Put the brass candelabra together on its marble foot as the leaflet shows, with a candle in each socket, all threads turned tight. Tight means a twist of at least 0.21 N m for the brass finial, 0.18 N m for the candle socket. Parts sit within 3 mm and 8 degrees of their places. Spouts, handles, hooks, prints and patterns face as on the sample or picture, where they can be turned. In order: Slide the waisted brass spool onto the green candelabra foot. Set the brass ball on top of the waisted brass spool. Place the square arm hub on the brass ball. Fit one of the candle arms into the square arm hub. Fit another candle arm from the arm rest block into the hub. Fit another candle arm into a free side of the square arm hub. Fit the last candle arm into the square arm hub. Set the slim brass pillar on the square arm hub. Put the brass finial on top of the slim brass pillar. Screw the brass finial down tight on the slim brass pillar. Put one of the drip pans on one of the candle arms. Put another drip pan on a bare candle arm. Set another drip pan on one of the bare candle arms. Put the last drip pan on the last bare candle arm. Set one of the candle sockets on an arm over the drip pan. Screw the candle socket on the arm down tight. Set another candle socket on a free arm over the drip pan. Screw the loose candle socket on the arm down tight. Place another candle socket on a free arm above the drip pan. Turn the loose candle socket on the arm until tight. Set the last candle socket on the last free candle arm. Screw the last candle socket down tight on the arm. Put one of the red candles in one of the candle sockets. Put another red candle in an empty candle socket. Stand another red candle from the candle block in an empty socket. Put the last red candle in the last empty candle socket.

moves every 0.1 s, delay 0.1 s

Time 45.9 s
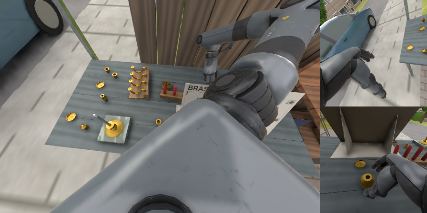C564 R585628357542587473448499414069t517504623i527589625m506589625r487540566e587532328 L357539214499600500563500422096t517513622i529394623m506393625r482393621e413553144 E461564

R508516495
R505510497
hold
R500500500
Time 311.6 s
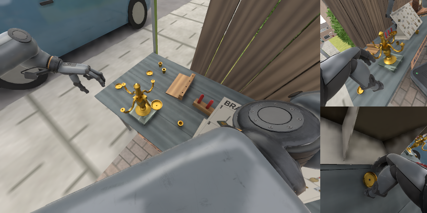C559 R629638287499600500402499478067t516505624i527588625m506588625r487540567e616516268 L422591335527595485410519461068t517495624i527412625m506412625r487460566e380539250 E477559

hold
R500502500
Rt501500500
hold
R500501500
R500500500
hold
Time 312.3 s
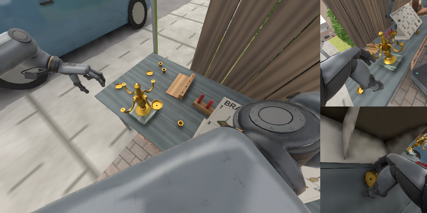C559 R629639287499600500402499478067t517505624i527588625m506589624r487540567e616517270 L422592335527595485410519461068t517495624i527412625m506412625r487460566e380539250 E477559

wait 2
Rt500505500i500495500m500495500
hold
Rt500505500i500495500m500495500
Rt500505500i500495500m500495500
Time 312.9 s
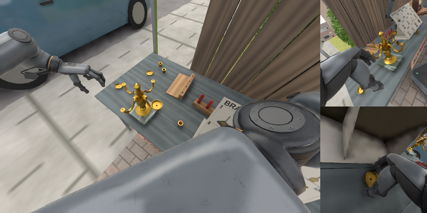C559 R629639287499600500402499478061t517507624i527584625m506585625r487540567e616517270 L422591335527595485410519461068t517495624i527412625m506412625r487460566e380539250 E477559

Rt500505500i500495500m500495500
Ri500495500m500495500
Rt500505500i500495500m500495500
Ri500495500m500495500
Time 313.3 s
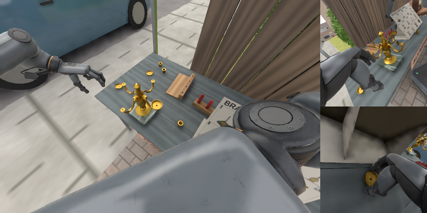C559 R629639287499600500402499478052t517511624i526579625m506580625r487540567e616517270 L422591335527595485410519461068t517495624i527412625m506412625r487460566e380539250 E477559

Rt500505500i500495500m500495500
Rt500499500i500499500m500495500
Rm500495500
Rt500504500i500498500m500499500
Rt500510499i500496499m500499499r500500498
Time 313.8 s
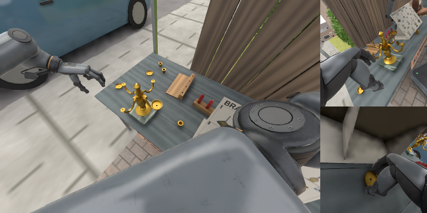C559 R629639287499600500402499478047t517512624i526576625m506574625r487540567e616517270 L422591335527595485410519461068t517495624i527412625m506412625r487460566e380539250 E477559

Rt501514499i500495499m500498499r500500497
Rt501512499i500495499m500496499
Rt501512499i500494499m500495499r500500497
Rr500500497
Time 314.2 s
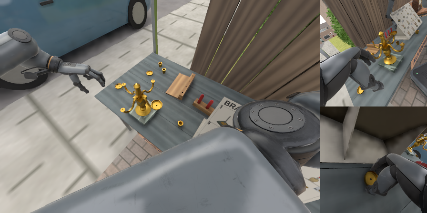C559 R629639287499600500402499478044t517514624i526575625m506574625r487540564e616517270 L422591335527595485410519461068t517495624i527412625m506412625r487460566e380539250 E477559

Rr500500497
hold
R501494501r500500497
R504484504
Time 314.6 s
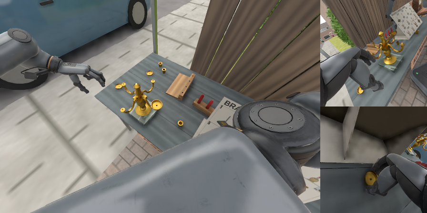C559 R629639287499600500402499478044t517514624i526575624m506574624r487540561e616517270 L422591335527595485410519461068t517495624i527412625m506412625r487460566e380539250 E477559

R510473512500503500500
R516465522500505500500r500501498
R515460530500506500500
R509459535500507500500
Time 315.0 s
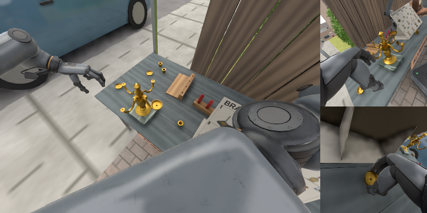C559 R633629292499600500402499482044t517514624i526575624m506574625r487541558e615514265 L422591335527595485410519461068t517495624i527412625m506412625r487460566e380539250 E477559

R498459537500507500500r500501499
R485461537500507500500
R474464534500506500500
R466468531500505500500
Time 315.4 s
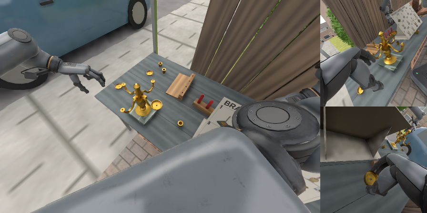C559 R632612308500600500400500492044t517514624i526575624m506574625r487542557e614510260 L422591335527595485410519461068t517495624i527412625m506412625r487460566e380539250 E477559

R460473529500504500500
R456477526500504500500
R453480523500503501500
R450482521500502501500e496493498
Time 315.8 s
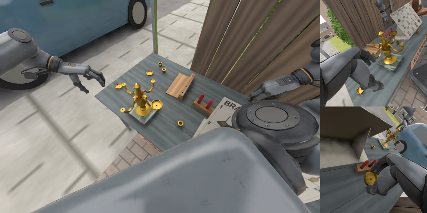C559 R616599320501600499400501498044t517514624i526575624m506574625r487542556e611507256 L422591335527595485410519461068t517495624i527412625m506412625r487460566e380539250 E477559

R449484520500502500500e496493500
R448486518500502500500
R448487517
R447489516501501501500e504506504
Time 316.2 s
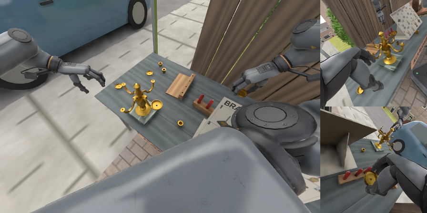C559 R594592329501600499400501501044t517514624i526575624m506574625r487542556e610504256 L422591335527595485410519461068t517495624i527412625m506412625r487460566e380539250 E477559

R446490515e505508507
R446490514
R446492512
R445493512
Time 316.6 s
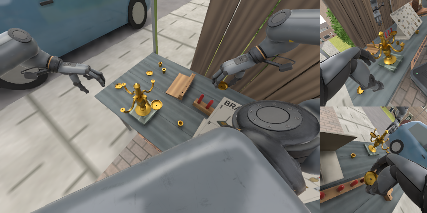C559 R571588335501600499400501502044t517514624i526575624m506574625r487542556e611506260 L422591335527595485410519461068t517495624i527412625m506412625r487460566e380539250 E477559

R445494512
R445494511
R444495510
R444496509500500500500
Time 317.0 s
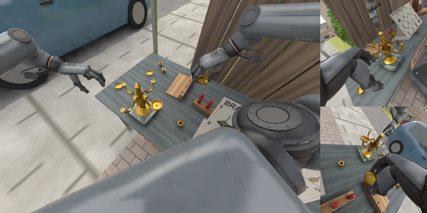C559 R548585340501600499400501502044t517514624i526575624m506574625r487542556e612509271 L422591335527595485410519461068t517495624i527412625m506412625r487460566e380539250 E477559

R444496509500499500500
R444497508
R444498508500498501500
R444498507
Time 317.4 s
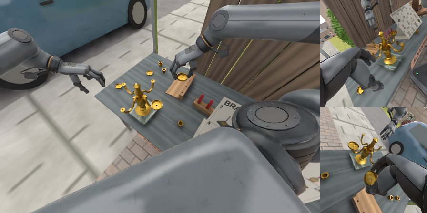C559 R523583344501600498400501501044t517514624i526575624m506574625r487542556e610516289 L422591335527595485410519461068t517495624i527412625m506412625r487460566e380539250 E477559

R443499507500498500500
R443499506501498500500
R443501505501497500500
R444501504501497500500
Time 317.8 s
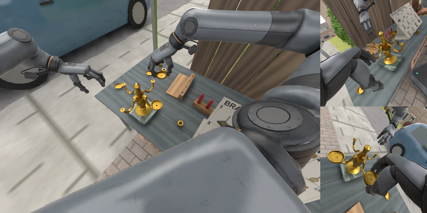C559 R499583347501600498400501498044t517514624i526575624m506574625r487542556e601528309 L422591335527595485410519461068t517495624i527412625m506412625r487460566e380539250 E477559

R444502503500496500500e457517536
R444503502500495500500e453514532
R444505500501494500500e451511527
R445506498501493500500 L500500500
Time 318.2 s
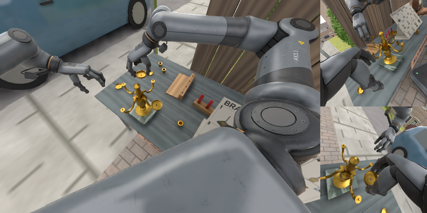C559 R475583348501600497400501492044t517514624i526575624m506574625r487542556e583536325 L422592335527595485410519461068t517495624i527412625m506412625r487460566e380539250 E477559

R453507496501492500500
R465507493500492500500
R480506494500494500500
R493503497
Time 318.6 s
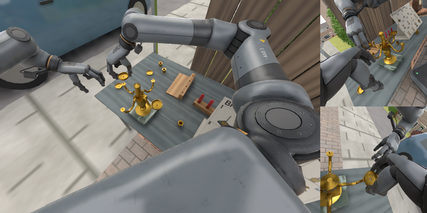C559 R455585346502600498402502480044t517514624i526575624m506574625r487542556e564539333 L422591335527595485410519461068t517495624i527412625m506412625r487460566e381538250 E477559

Rt502512499r500501500
hold
hold
hold
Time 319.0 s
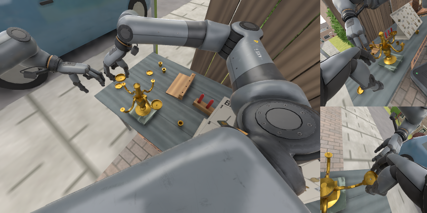C559 R453586345502600498402501478044t517514624i526575624m506574625r486543556e561540333 L422591335527595485410519461068t517495624i527412625m506412625r487460566e380538250 E477559

R501507500501500500500
R501514500
R501515499
R501513499
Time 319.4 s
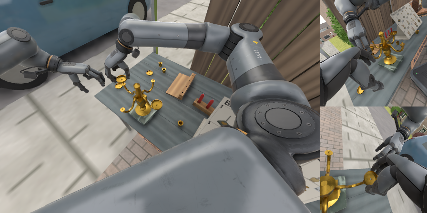C559 R453589345502600499402502478044t517514624i526575624m506574625r486543556e562541333 L422591335527595485410519461068t517495624i527412625m506412625r487460566e380538250 E477559

R501510499
R500507499
R500503500
R500501500
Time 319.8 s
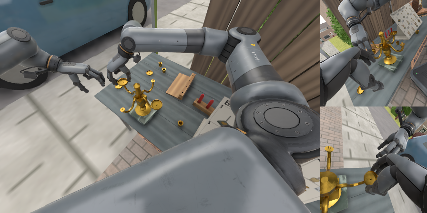C559 R453593345502600499402502478044t517514624i526575624m506574625r486543556e562543333 L422591335527595485410519461068t517495624i527412625m506412625r487460566e380538250 E477559

hold
hold
R500502500
R500504500
hold
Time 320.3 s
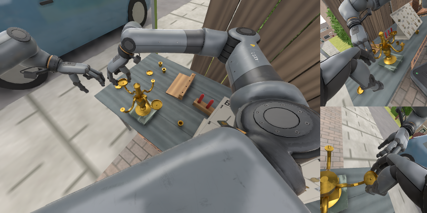C559 R453594345502600499402502478044t517514624i526575624m506574625r486543556e562544333 L422591335527595485410519461068t517495624i527412625m506412625r487460566e380538250 E477559

R500501500
hold
hold
R500500499500500499500t500506500i500497500m500497500
Rt501500500i500499500m500499500
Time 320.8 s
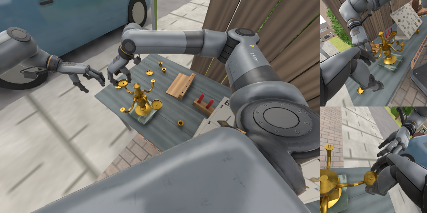C559 R453595345502600499402502478044t517514624i526575624m506574625r486543556e562544333 L422591335527595485410519461068t517495624i527412625m506412625r487460566e380538250 E477559

Rt500499500i500501500m500501500
Rt500499500i500502500m500502500
Rt500498500i500503500m500503500
Rt500498500i500503500m500503500
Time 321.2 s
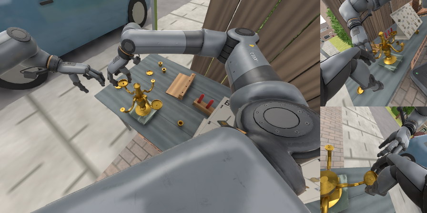C559 R453595345503600499402502478048t517512624i526577625m506575625r486543556e562544333 L422591335527595485410519461068t517495624i527412625m506412625r487460566e380538250 E477559

Rt500493500i501508500m500510500r500499504
Rt500493500i501510500m500512500r500497506
R501500500r500497507
Rt500498500r500499505
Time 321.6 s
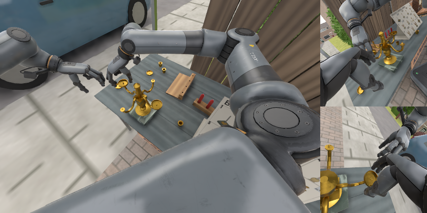C559 R453595345503600499402502478064t517506624i527586625m506586625r487541561e562544333 L422591335527595485410519461068t517495624i527412625m506412625r487460566e380538250 E477559

R500500500r500500504
hold
Rr500500502
hold
hold
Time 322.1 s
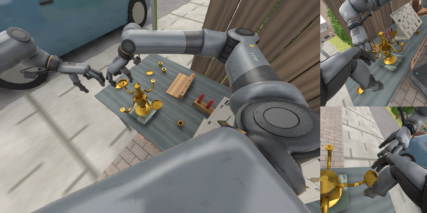C559 R453595345503600499402502478067t517505624i527588625m506589625r487540566e562544333 L422591335527595485410519461068t517495624i527412625m506412625r487460566e380538250 E477559

R500489500
R500479501e502489500
R502473506500504500500e503485500
R505474513500508500500e505486499
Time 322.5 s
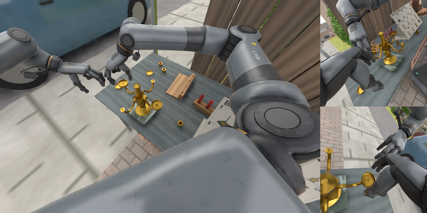C559 R453590345503600499402502479067t517505624i527588625m506589625r487540567e562543333 L422591335527595485410519461068t517495624i527412625m506412625r487460566e380539250 E477559

R512482527500513501500e510490498
R517490541501516501500
R521498549501517501500
R521503550500516501500
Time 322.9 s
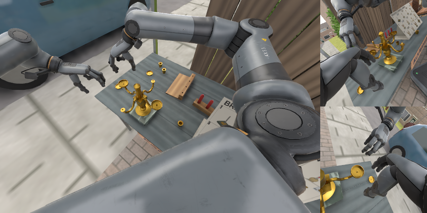C559 R459583359502600499400502499067t517505624i527588625m506589625r487540567e566538332 L422592335527595485410519461068t517495624i527412625m506412625r487460566e380539250 E477559

R521507549500516500500
R521510548501515500500
R520514547501515500500
R520518546501515500500
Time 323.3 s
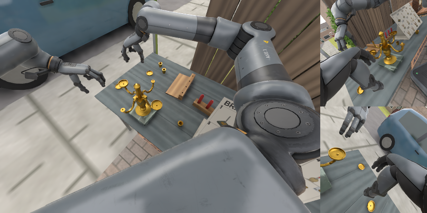C559 R468587380501600499402501522067t517505624i527588625m506589625r487540567e568539332 L422592335527595485410519461068t517495624i527412625m506412625r487460566e380539250 E477559

R519522545501514500500e497506500
R518527543501514500500e494507501
R516531539501513500500
R514536535501512500500
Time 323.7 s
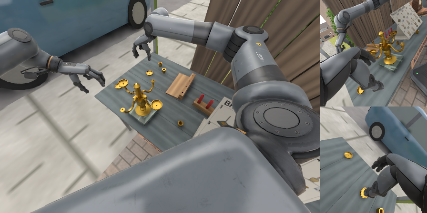C559 R476596399500600499409501542067t517505624i527588625m506589625r487540567e566542332 L422591335527595485410519461068t517495624i527412625m506412625r487460566e380538250 E477559

R512542530501511500500
R510546524501510500500
R507547516502508500500
R504544510502506500500
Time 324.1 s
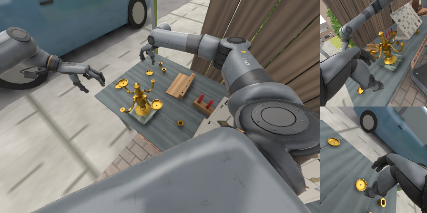C559 R481614411500600499417501556067t517505624i527588625m506589625r487540567e561550333 L422591335527595485410519461068t517495624i527412625m506412625r487460566e380538250 E477559

R501534504501504500500e491512498
R499522501
R499509500501501501500
hold
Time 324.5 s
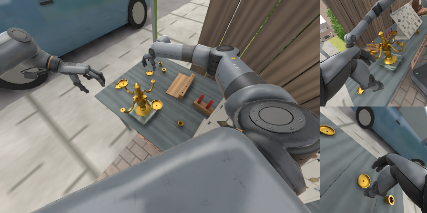C559 R482628413500600500420500560067t517505624i527588625m506589625r487540567e556556332 L422591335527595485410519461068t517495624i527412625m506412625r487460566e380539250 E477559

hold
R500500500
R500502500
R498508500499500500500
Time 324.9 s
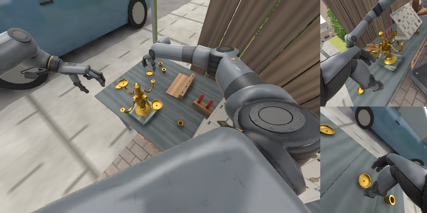C559 R482628413500600501420499561067t517505624i527588625m506589625r487540567e557557332 L422591335527595485410519461068t517495624i527412625m506412625r487460566e380539250 E477559

R497514499
R497519499
R498520500
R500519500
